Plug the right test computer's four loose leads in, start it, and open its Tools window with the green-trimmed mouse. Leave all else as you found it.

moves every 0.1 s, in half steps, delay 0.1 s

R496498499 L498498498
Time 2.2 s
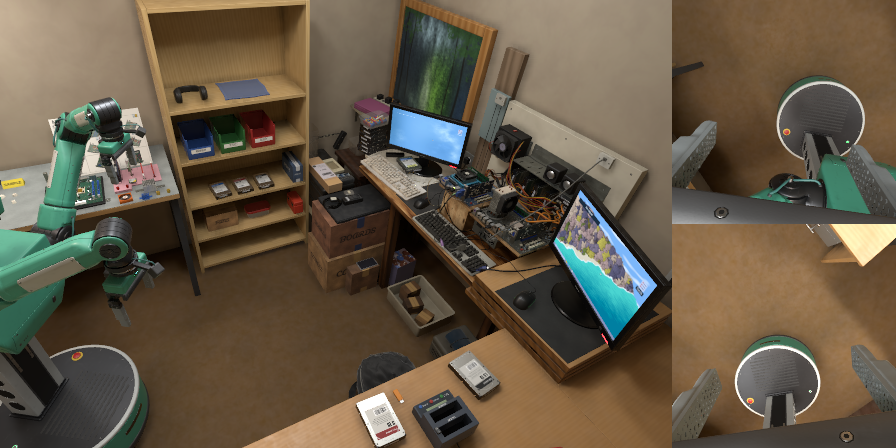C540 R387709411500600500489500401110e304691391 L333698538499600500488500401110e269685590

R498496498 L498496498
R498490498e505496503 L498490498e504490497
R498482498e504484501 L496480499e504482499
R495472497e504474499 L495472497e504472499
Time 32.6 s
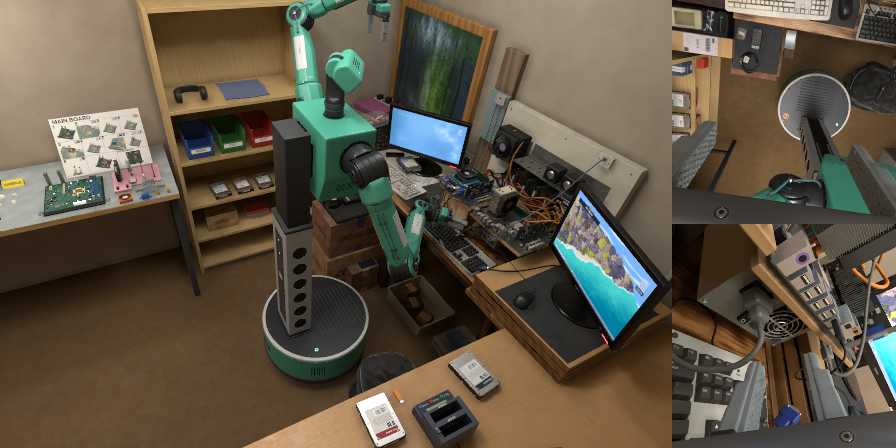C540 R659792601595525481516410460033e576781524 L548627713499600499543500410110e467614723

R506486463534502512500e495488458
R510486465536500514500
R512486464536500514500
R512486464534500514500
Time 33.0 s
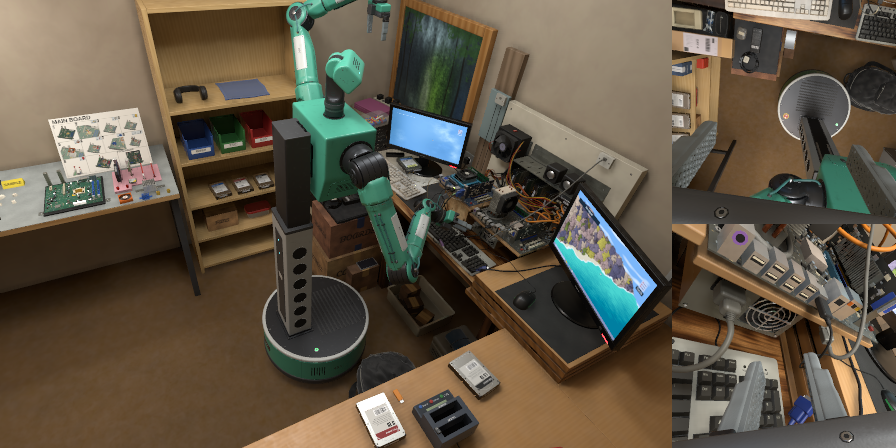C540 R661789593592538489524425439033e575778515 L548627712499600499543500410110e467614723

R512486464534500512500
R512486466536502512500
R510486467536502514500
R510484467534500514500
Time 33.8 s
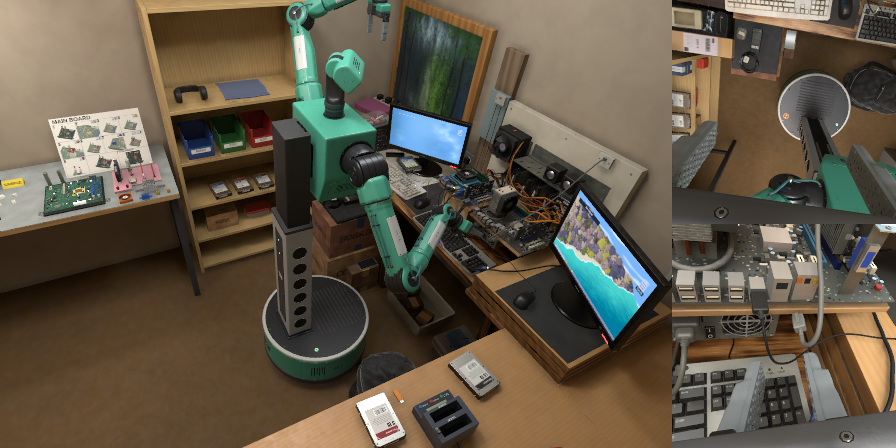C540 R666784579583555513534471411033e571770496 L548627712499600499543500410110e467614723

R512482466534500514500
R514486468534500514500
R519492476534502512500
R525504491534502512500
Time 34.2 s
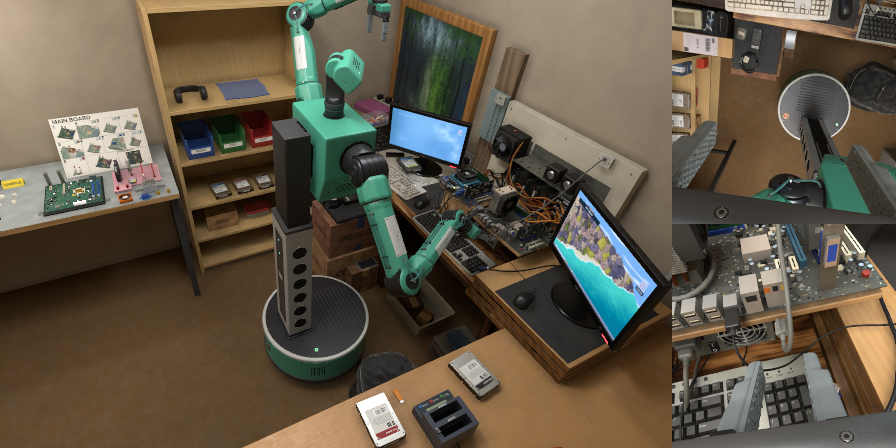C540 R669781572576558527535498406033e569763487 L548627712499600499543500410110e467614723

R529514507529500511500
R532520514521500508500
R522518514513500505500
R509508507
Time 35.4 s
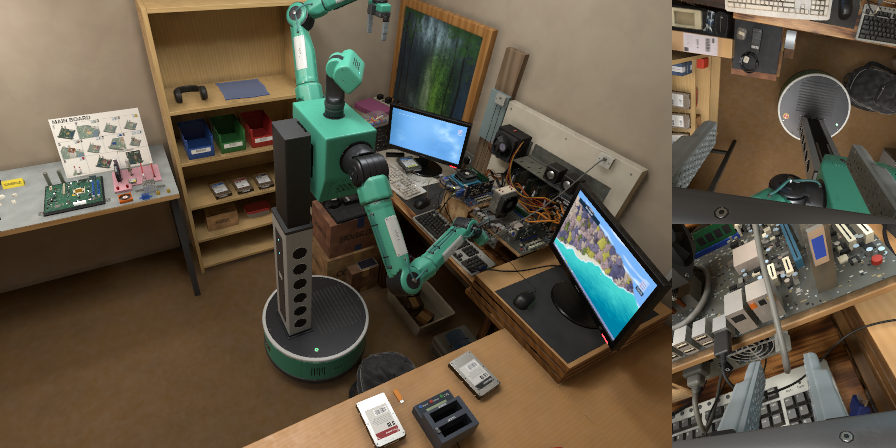C540 R676785574572557539534519408033e570764488 L549627712499600499543500410110e467614723

hold
R502502504
R511508509
R519514512
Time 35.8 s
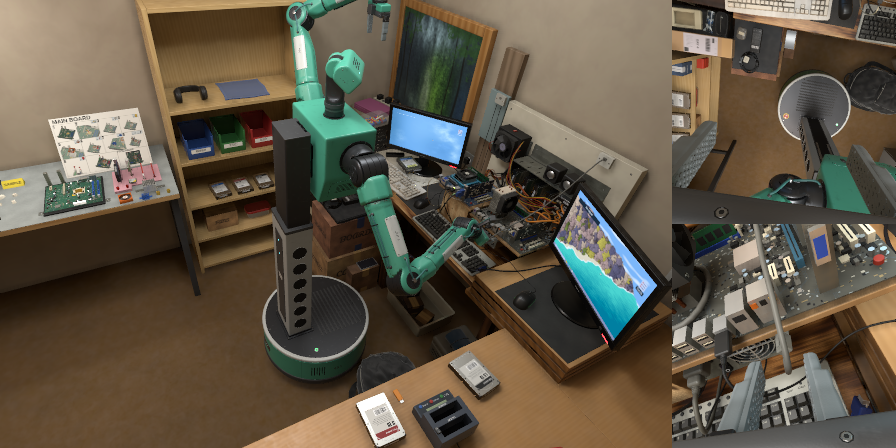C540 R677785575572557539534519408033e571764489 L548627712499600500543500410110e467614723

R526520515498500500500
R528522515
R524520513
R513512509
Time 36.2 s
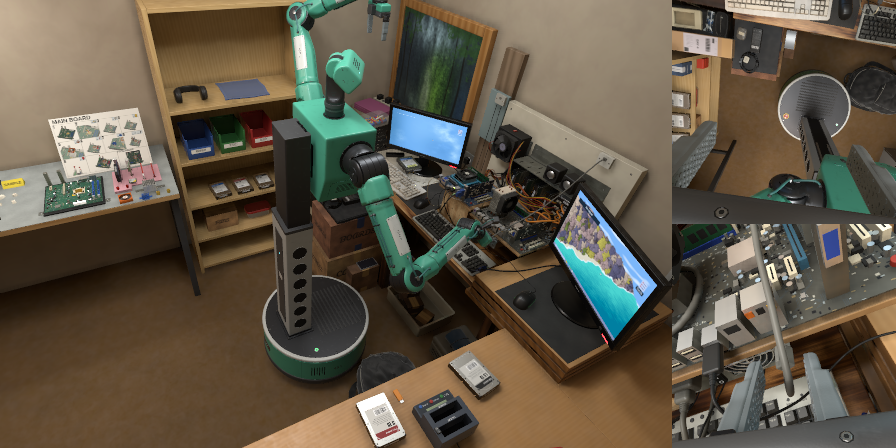C540 R683790578572558538534518408033e574766494 L549627712499600499543500410110e467614723

R506504503
hold
hold
R498498500500500500466
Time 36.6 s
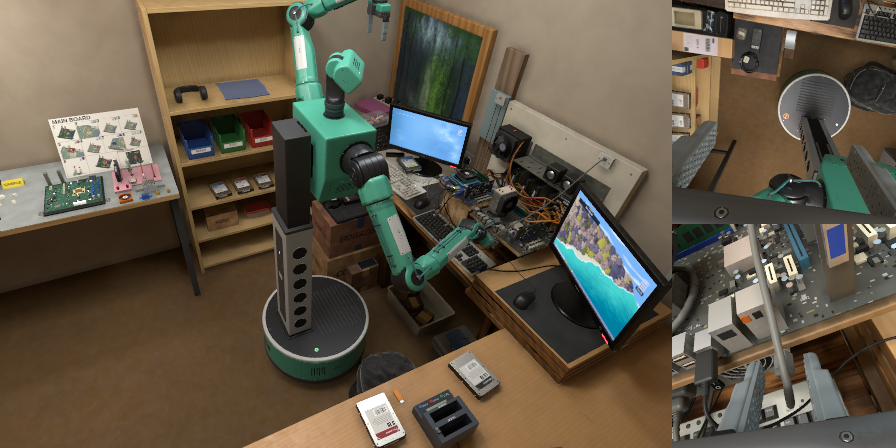C540 R685791579572558538534518408033e576767496 L548627712499600500543500410110e467614723

hold
hold
hold
hold
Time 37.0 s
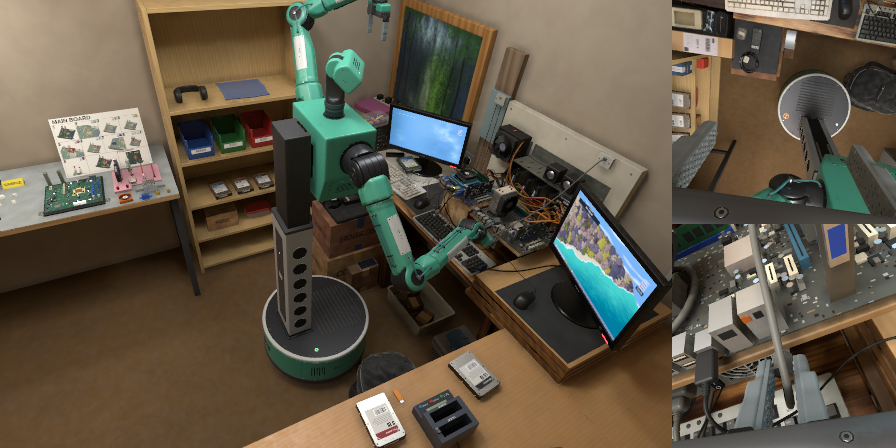C540 R685791579572558538534518408017e576767496 L548627712499600499543500410110e467614723

hold
R487498495
R479498490
R475494491504500502500
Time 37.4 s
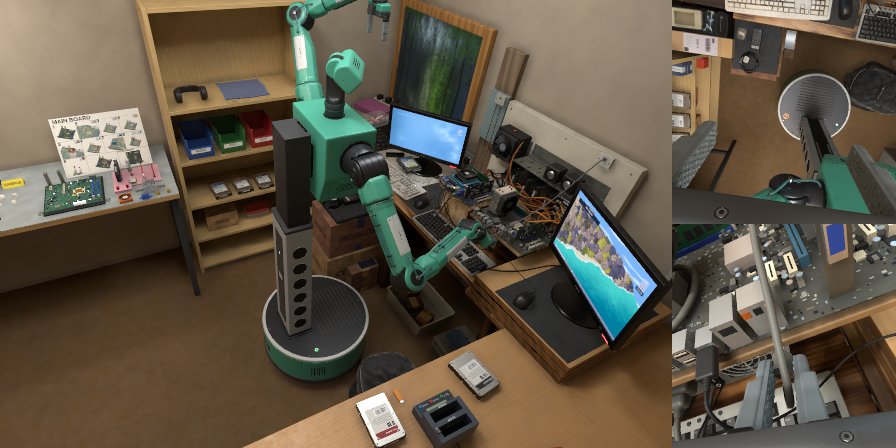C540 R683792578572558538534518408016e575767495 L549627712499600499543500410110e467614723

R477488495511498505500
R482482502519496508500
R489476511527494511500
R494474517532494512500
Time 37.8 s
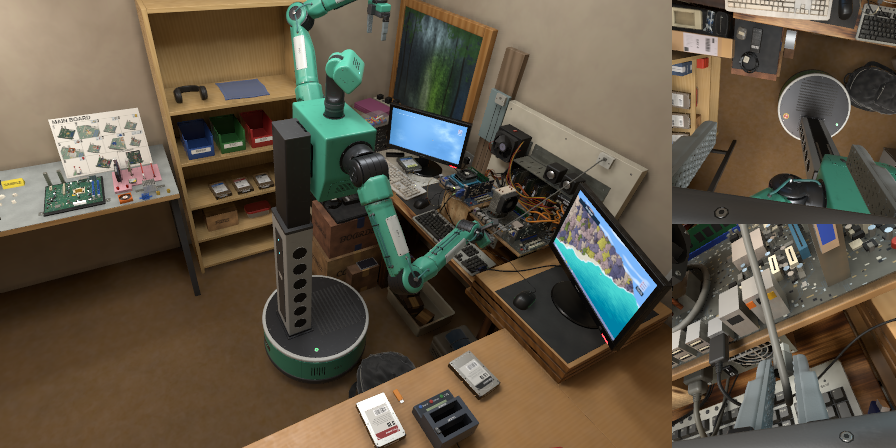C540 R679789578569557545535529411016e572765491 L548627712499600499543500410110e467614723

R498472516532494512500
R498470516531492510500e518472480
R498470516531492510500e520470480
R498476514525494509500e517478486
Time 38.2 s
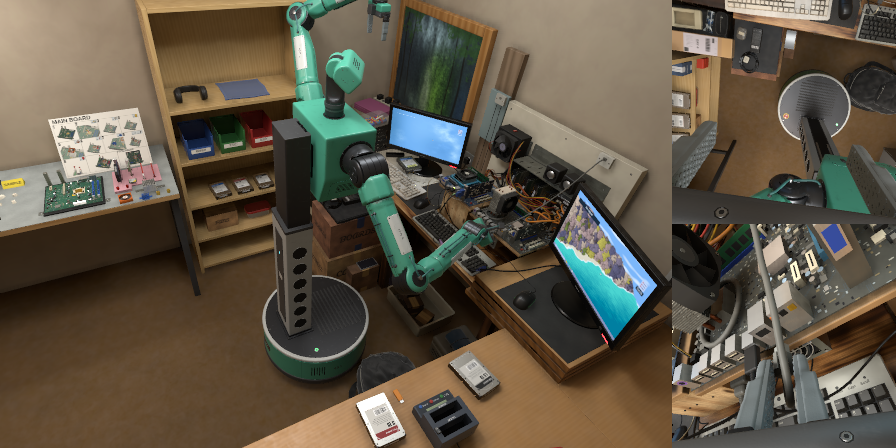C540 R679783582561550561536552422016e575761487 L549627712499600499543500410110e467614723

R497482510519496508500
R498488504
hold
hold
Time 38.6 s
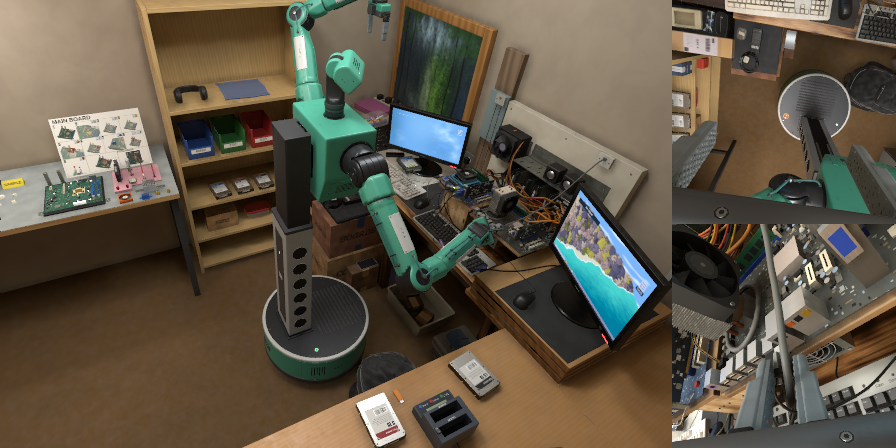C540 R679781584558545568535562429016e577757485 L549627712499600500543500410110e467614723

hold
R500498502502500498500
R504498502502498496500
R508498503
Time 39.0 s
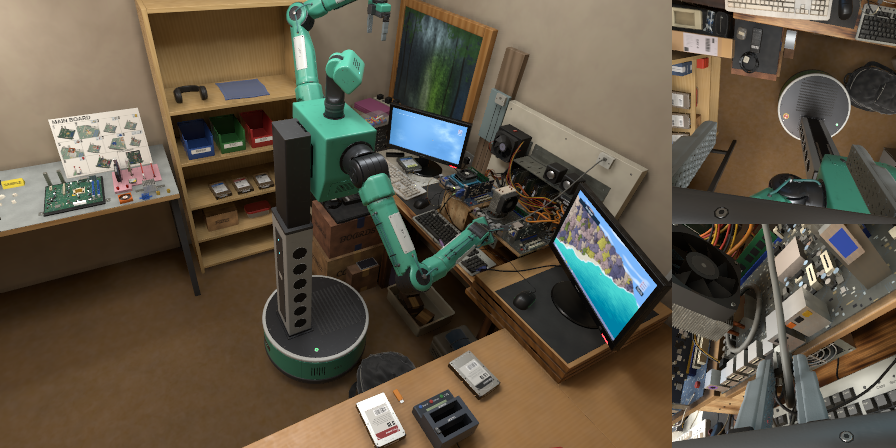C540 R679781584558544568535562430016e577757485 L548627712499600500543500410110e467614723

R511498507500498498500
R513498509
R513498507
R513498507
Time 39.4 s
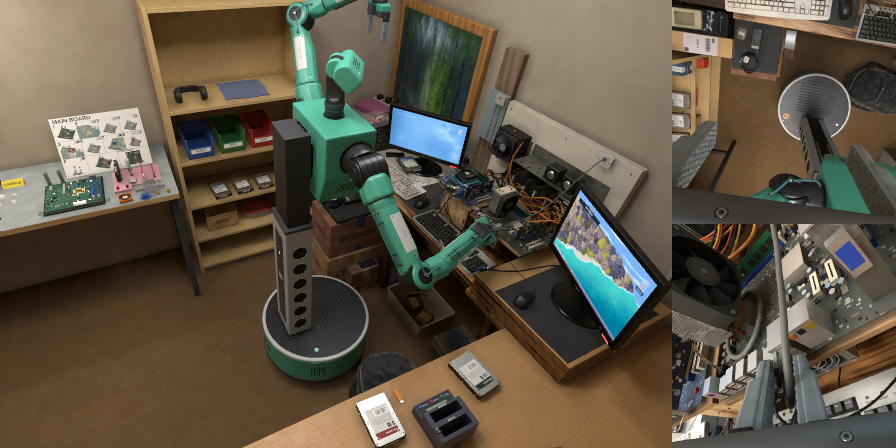C540 R683781585558544569537561430016e579757486 L549627712499600500543500410110e467614723

R513498509
R517498508
R519498510
R521498510
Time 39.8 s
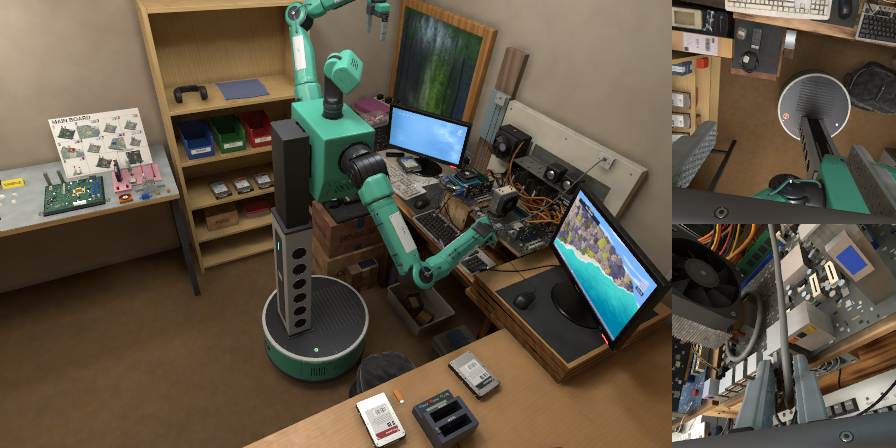C540 R683781585557545569537561430016e581758488 L548626711500600500543500410110e467614723

hold
hold
R513498507
R506498503
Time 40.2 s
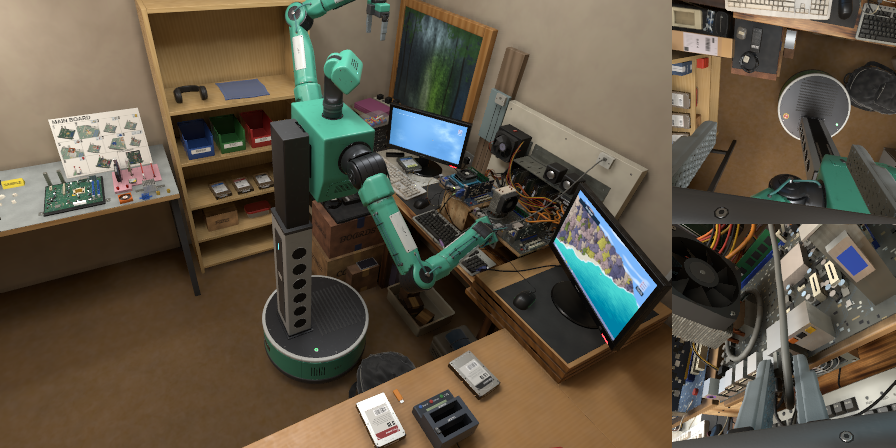C540 R683781585557545569537561430016e581757488 L547627712500600500543500410110e467614723

R500498500
R494498499
hold
R494498501
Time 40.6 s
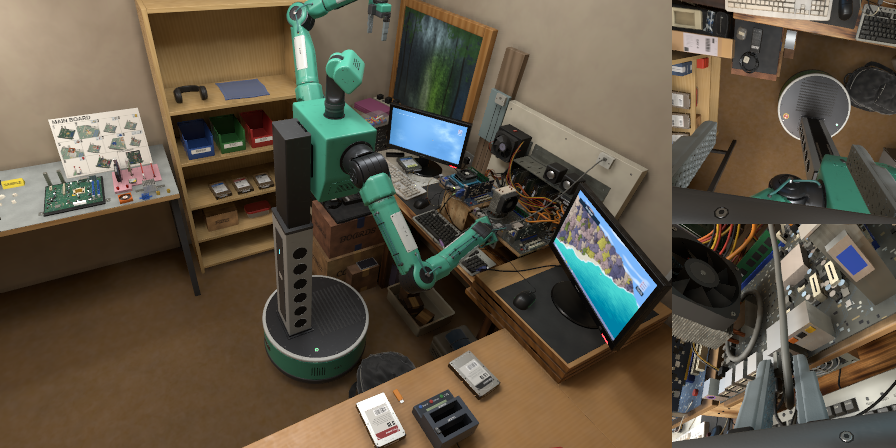C540 R683781585557544569537561430016e580757487 L549627713499600499543500410110e467614723

hold
hold
R494498499500500498510
R494498499500500500509
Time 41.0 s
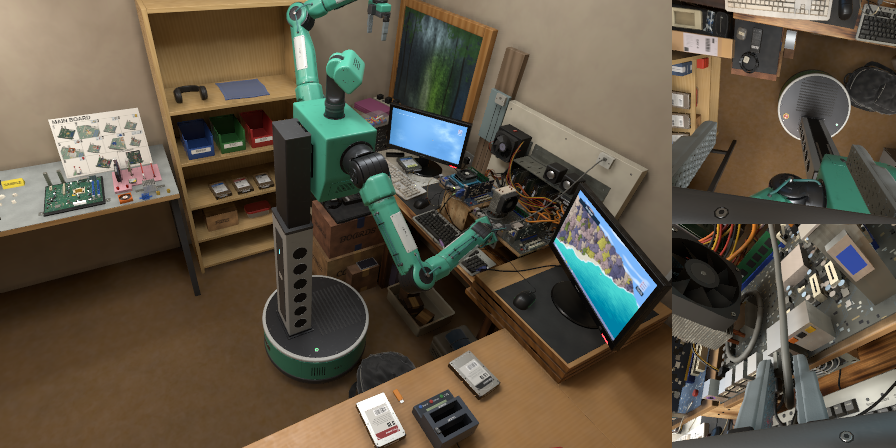C540 R683781585558544569537561430016e580757487 L549627712499600500543500410110e467614723

R494498499500500500500
hold
R496498498
R489494491
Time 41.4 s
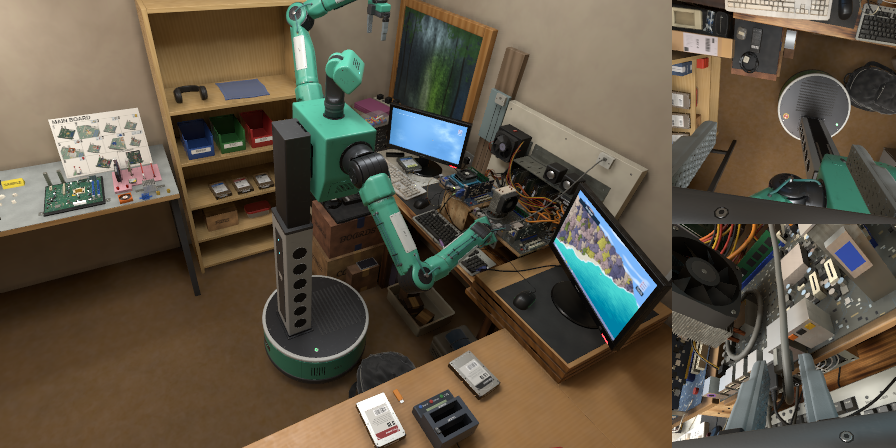C540 R682781585558544569537561430025e579757487 L548627712499600500543500410110e467614723

R480486480
R466482468
R455482459500500498505
R445498458501506490500
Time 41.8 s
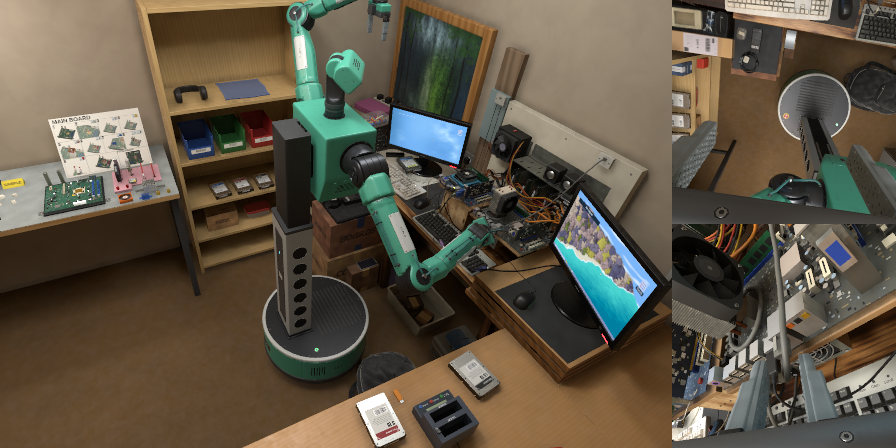C540 R677778580558544569537561430025e576754482 L549627712499600499543500410110e467614723

R439516463500510484500
R433530463500512480500
R435534463499514478500
R438538465497514476500
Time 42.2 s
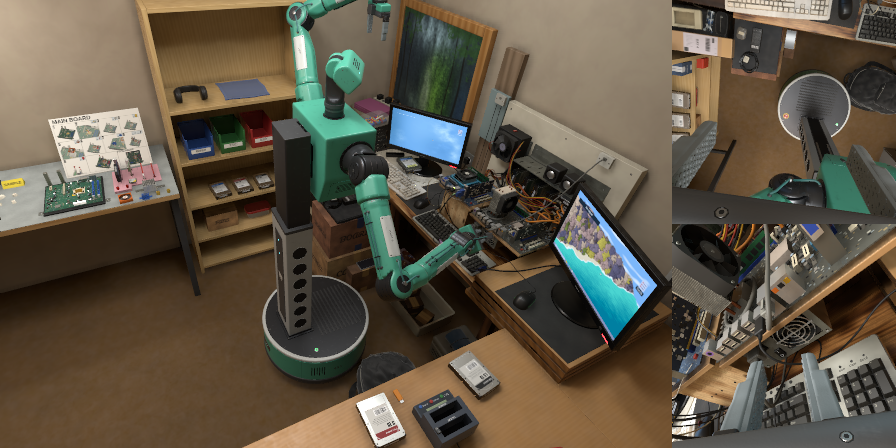C540 R664782571567537564539556427030e559756476 L548627712499600499543500410110e467614723

R444538470497516478500
R457540475496520482500
R469542477493526489500
R482546482489532495500
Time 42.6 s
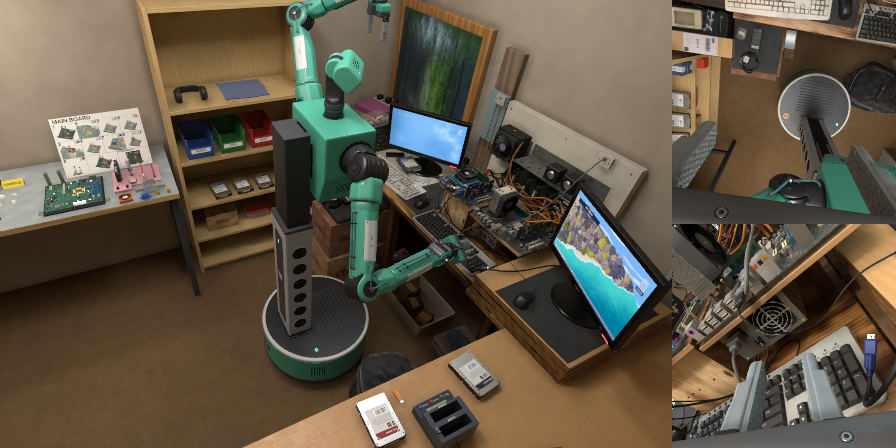C540 R654791565580528553536549420030e534768484 L548627712499600500543500410110e467614723

R490550485490534501500
R497552488490536503500
R499548490488536501500
R501540492490530501500
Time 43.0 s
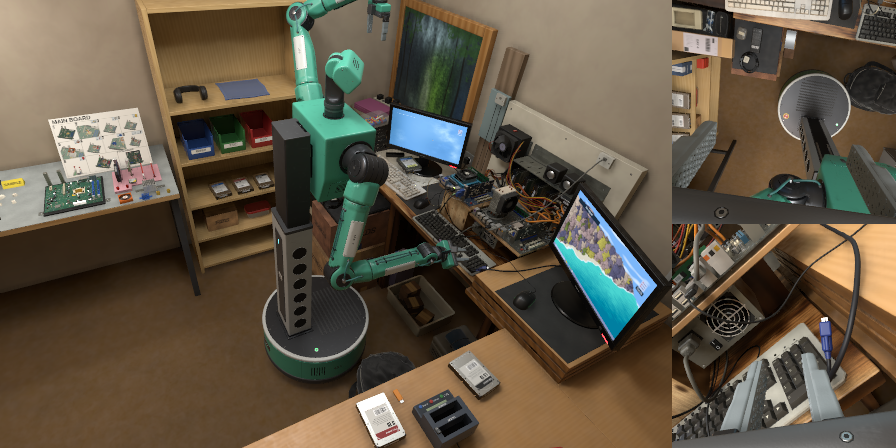C540 R652802562590532530515542411030e515784513 L548627712499600499543500410110e467614723

R499528494492522503500
R500514496496512500500
hold
hold
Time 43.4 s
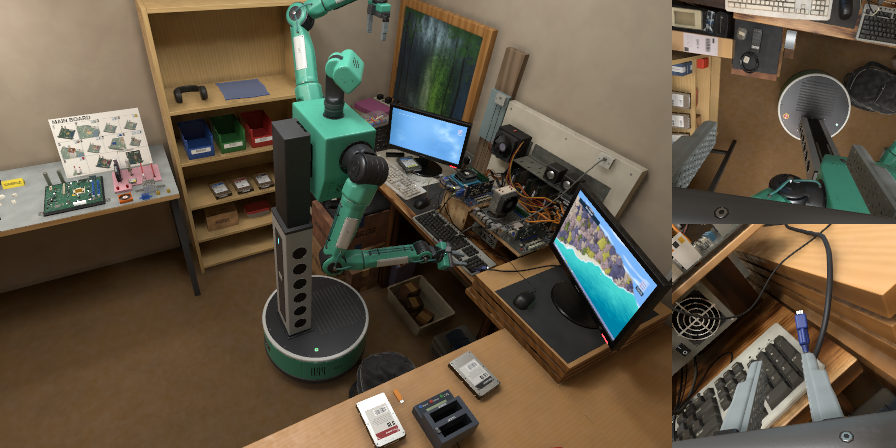C540 R652807561593533516502538407030e510788536 L548627713499600499543500410110e467614723

hold
hold
hold
Re499500512
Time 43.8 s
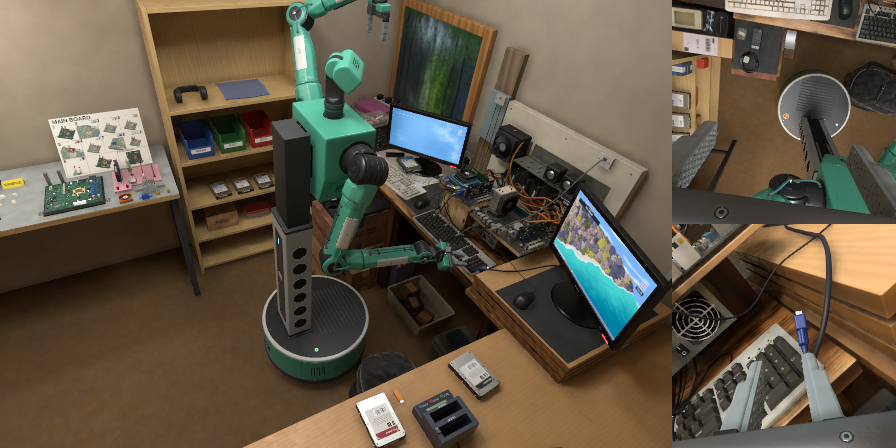C540 R652807561593533516502538407030e510789536 L548627712499600499543500410110e467614723

hold
Re497502529
R500502498500502498500
R502508500501506490500
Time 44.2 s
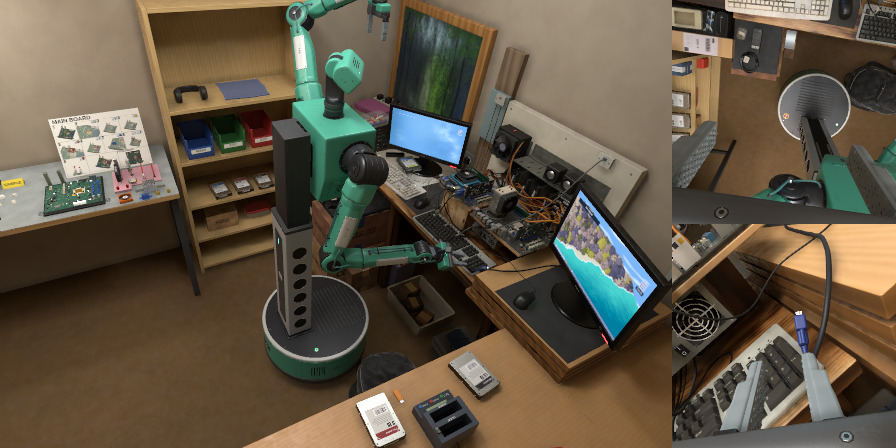C540 R653807561593533516502538408030e509789540 L548627712499600499543500410110e467614723

R504518498500510482500
R506526499501514472500
R506530499500516466500
R506534501500516464500
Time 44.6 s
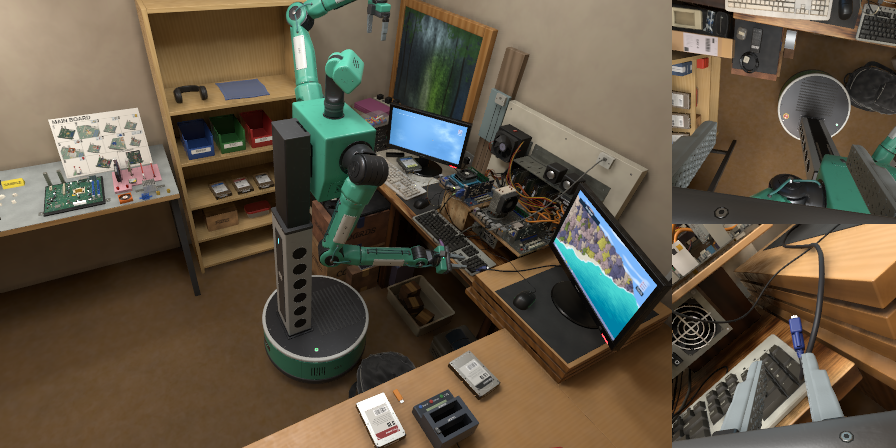C540 R654811561598518508501538407030e508789548 L548627712499600499543500410110e467614723

R504534502500516464500
R504532500502516466500e535508528
R508528499502516468500e544510517
R516522496501514474500
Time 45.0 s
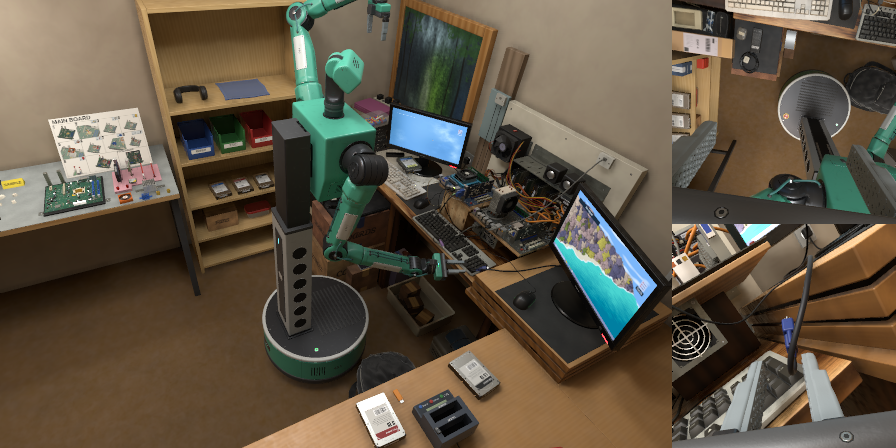C540 R655819562600493497500538408030e512790557 L548627713499600499543500410110e467614723

R528510497500510482500
R541498493
R551490492
R553488492500500500500
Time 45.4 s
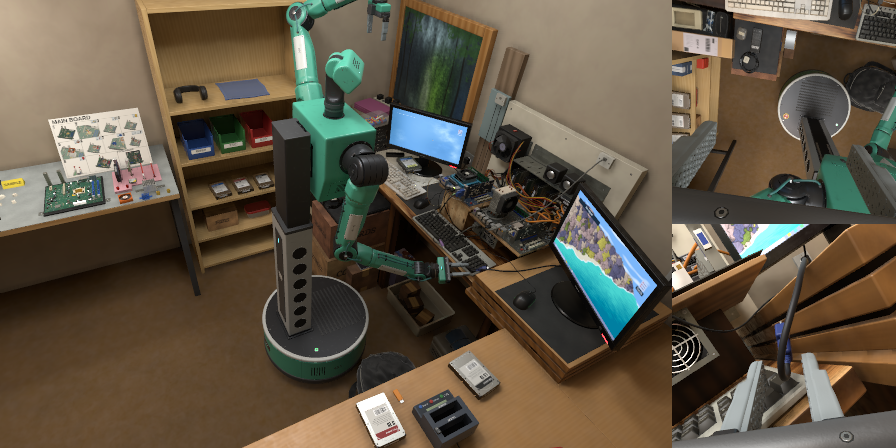C540 R662821561598481491499538408030e523792559 L548627713499600499543500410110e467614723

R552488494
R550488494
R540490495
R522494495
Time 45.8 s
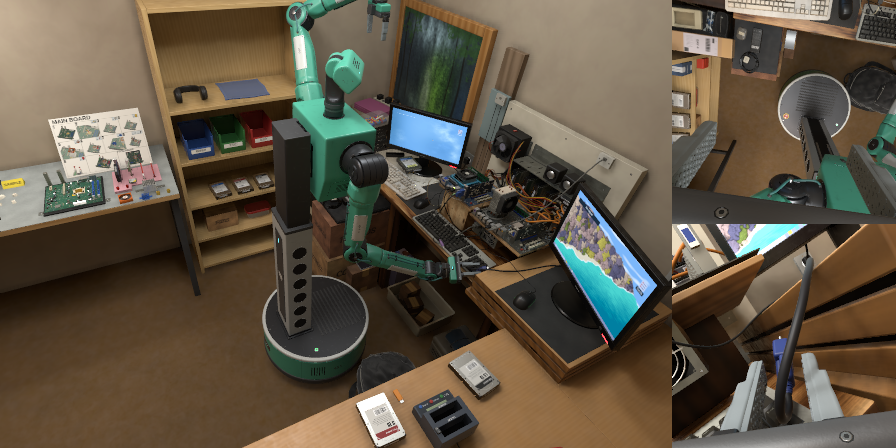C540 R673818560598481491499538407030e533793559 L548627713499600499543500410110e467614723

R508496497
hold
hold
R500500498500500500470
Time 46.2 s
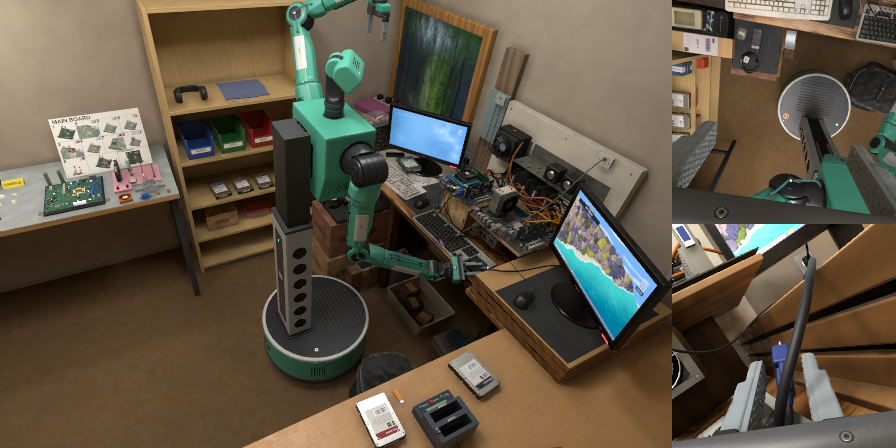C540 R675818560598481491499538407030e535793559 L548627712499600499543500410110e467614723

R500500498
hold
hold
hold
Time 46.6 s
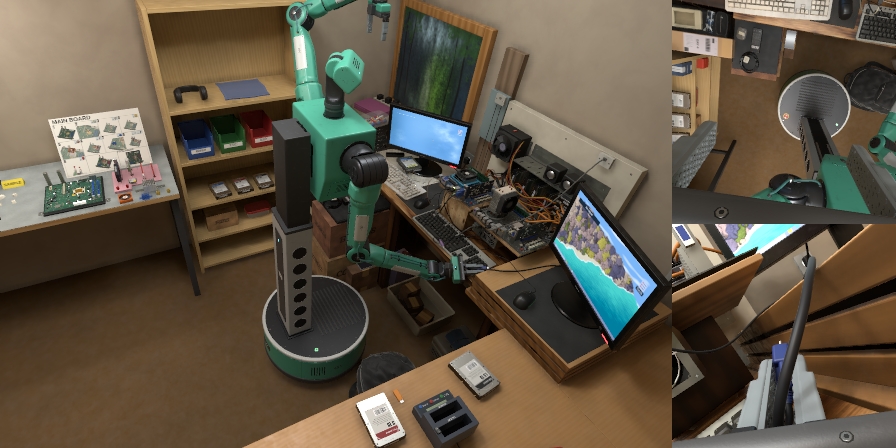C540 R675818560598482491499538407013e535793559 L548627713499600499543500410110e467614723

hold
hold
hold
hold
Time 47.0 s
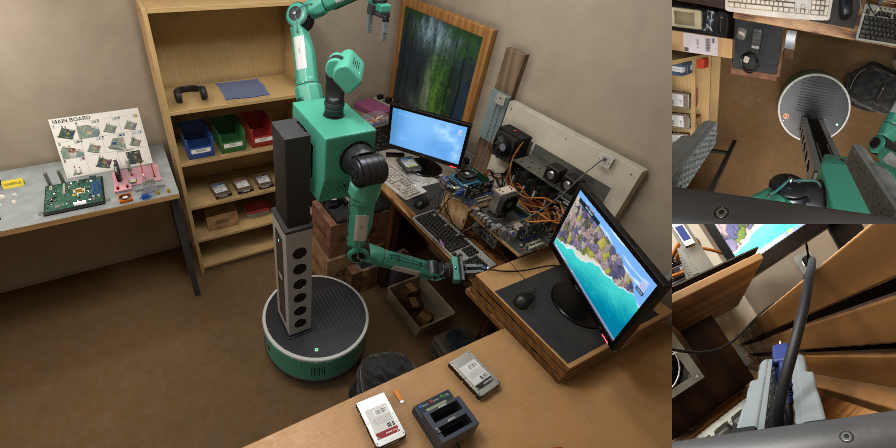C540 R675818560598482491499538407013e535793559 L548627713499600499543500410110e467614723

R500500496
hold
hold
hold
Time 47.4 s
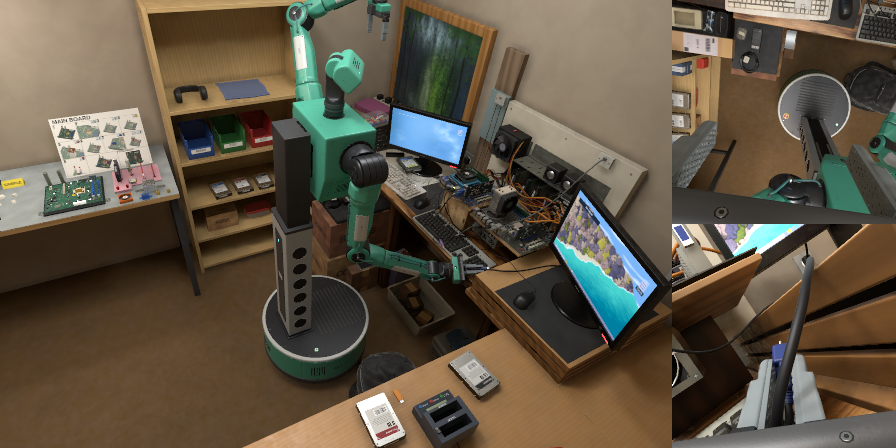C540 R675818560598482491499538407013e536793559 L548627713499600499543500410110e467614723

R496490500506496503500
R492482501513492509500
R486474500520486514500
R484470502524482517500
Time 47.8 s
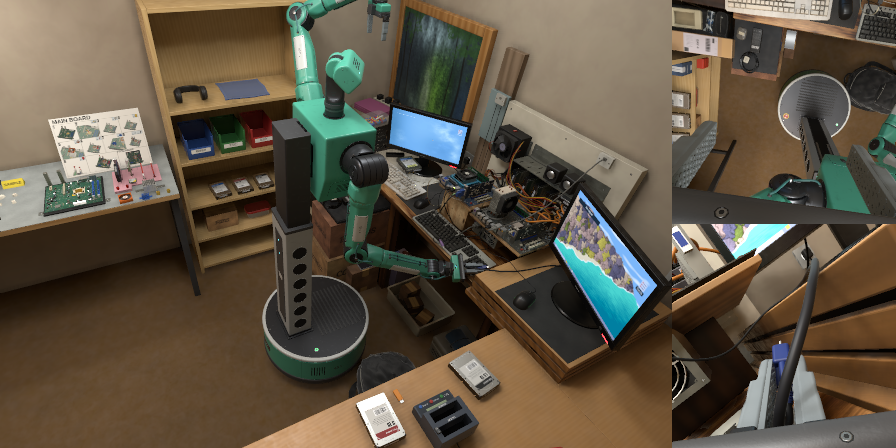C540 R674816560599486494501544410013e533793558 L548627713499600499543500410110e467614723

R486470502526482519500
R490472503528482519500
R494470503531486521500
R496470502531488521500
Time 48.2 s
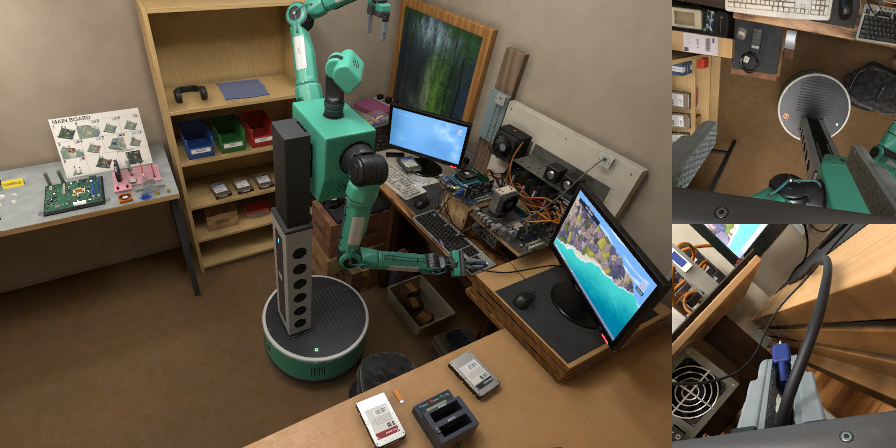C540 R672810561600500506504561421013e526793549 L548627712499600499543500410110e467614723

R500468500531492521500
R504468500531492521500
R506468501531494521500
R508470501531494521500
